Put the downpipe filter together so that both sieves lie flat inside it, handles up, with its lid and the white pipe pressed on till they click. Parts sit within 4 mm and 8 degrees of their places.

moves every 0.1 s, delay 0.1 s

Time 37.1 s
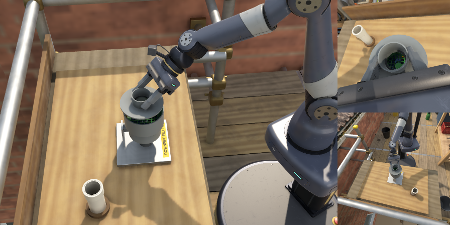C549 R480719445432566467457500590058e583628449

hold
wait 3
R499500501
hold
hold
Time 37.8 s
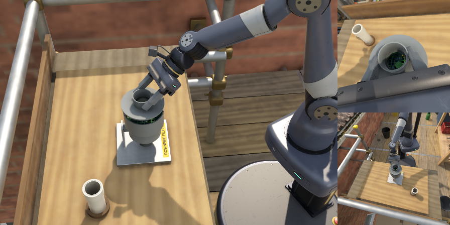C549 R479720446432566467457500590058e583628450

hold
R502503500
R503507500
R502510500
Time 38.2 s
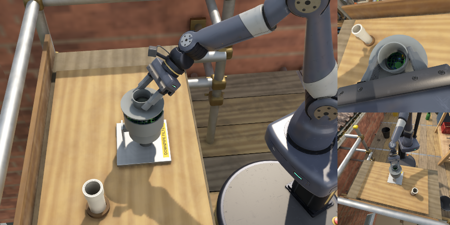C549 R480721446432566467457500590058e582628450

R501510500
R501509500
R501508500
R499508500
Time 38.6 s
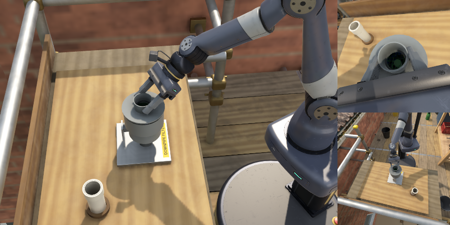C549 R480725446432566467457500590058e580630450

R498510499500500499500
R498514499501500498500
R497518498501500497500
R497518498
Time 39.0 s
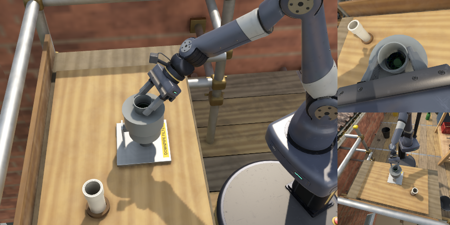C549 R480726445432565467457500590058e578630451

R497517498
R498513499501500498500
R499508499501500499500
R500503500
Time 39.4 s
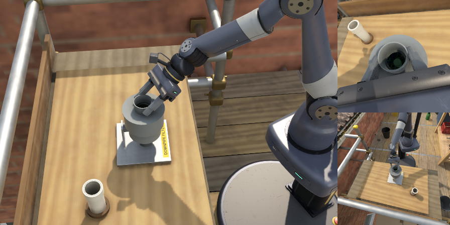C549 R480726446432565467457500590058e579630451

R500500500500500500500
R500499500
hold
hold
R500499500500500500520
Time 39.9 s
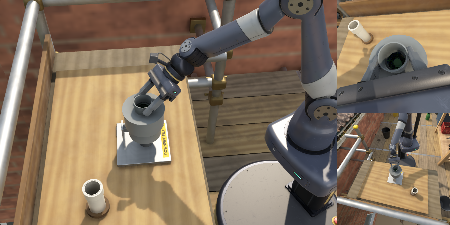C549 R480726445432565467457500590058e579630451

hold
hold
hold
hold
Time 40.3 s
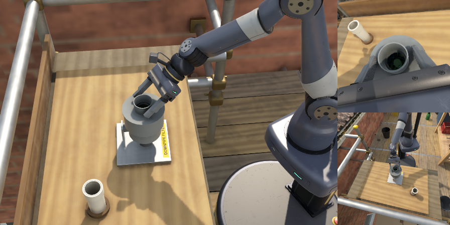C549 R480726445432565467457500590078e579630451

hold
R501495500
R501485500500499500500
R498477495500498500500
R493473485500496500500
